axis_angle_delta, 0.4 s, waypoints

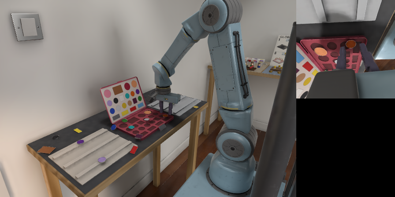R 406 -55 37, 0 0 -100, -98 -18 0, 32. Camera -72 631 441, 59 -71 -38, -77 -63 -1

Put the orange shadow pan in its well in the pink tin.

position: 0.1 0.0 -1.4; rotation: -0.28 -0.19 0.94 0.1
